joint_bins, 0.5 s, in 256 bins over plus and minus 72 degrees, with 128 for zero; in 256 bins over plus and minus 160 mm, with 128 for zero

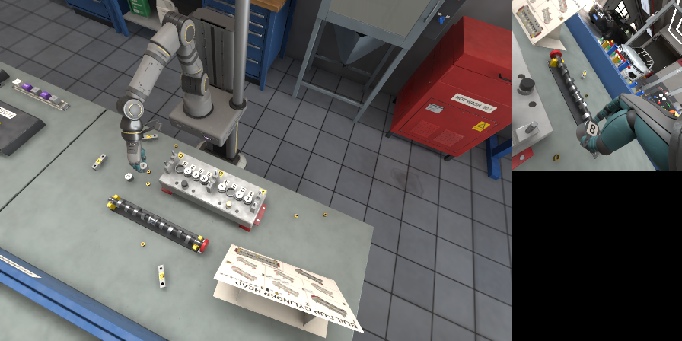R joints -13 3 -15 113 26 32 -41, 495 40 189, 0 -1 -100, 94 35 0, 15, tips 13 19 104, 12 56 105, 5 37 53. Torso joints 563. Base. Camera 757 521 990, -47 -11 -87, -41 91 10

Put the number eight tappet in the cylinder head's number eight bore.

128 108 159 143 57 136 242 1 128 128 128 128 128 128 128 128 128 128 128 128 128
